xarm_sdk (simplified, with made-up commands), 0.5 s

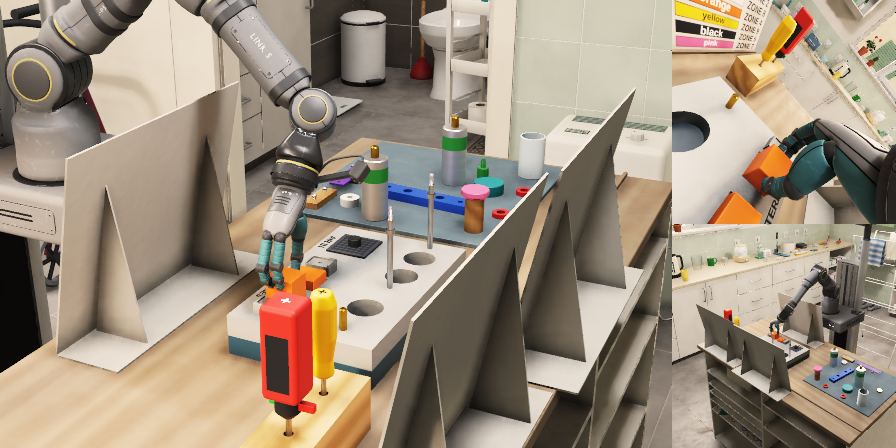R 517 -90 99, -1 0 -100, 0 -100 0, 35, tips 13 14 105, 18 62 105, 4 62 105. Base. Camera 1145 -1138 689, -43 81 -39, 89 46 -1
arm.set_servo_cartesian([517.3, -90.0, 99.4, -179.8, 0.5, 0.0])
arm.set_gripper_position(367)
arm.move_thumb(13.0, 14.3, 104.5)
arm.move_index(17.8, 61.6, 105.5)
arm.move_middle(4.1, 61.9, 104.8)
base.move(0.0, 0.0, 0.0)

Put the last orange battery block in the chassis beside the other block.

arm.set_servo_cartesian([516.3, -90.4, 87.4, -179.8, 0.4, 0.0])
arm.set_gripper_position(214)
arm.move_thumb(13.7, 30.8, 101.6)
arm.move_index(16.8, 51.2, 103.3)
arm.move_middle(4.3, 54.2, 102.4)
base.move(0.0, -0.2, 0.0)
